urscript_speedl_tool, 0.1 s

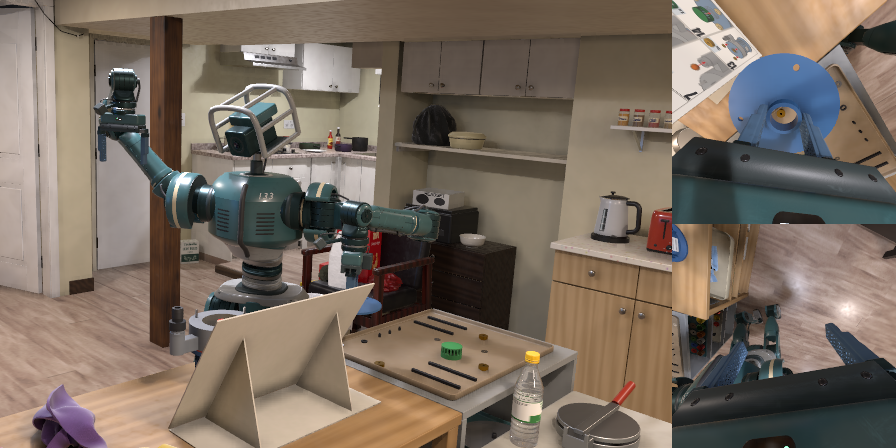R -570 185 1840, 0 100 0, -98 0 20, 110. L 62 472 1590, 0 100 -1, 15 1 99, 45. Base. Camera 652, 1 18 98, 100 -5 0

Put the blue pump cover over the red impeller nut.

speedl(in_tool([0.000, 0.000, 0.000, 0.00, 0.00, 0.00]), a=5) # right
rq_move(0) # right
speedl(in_tool([0.218, -0.076, -0.047, 0.00, 0.00, 0.00]), a=5) # left
rq_move(172) # left
set_base([0.000, 0.000, 0.00])
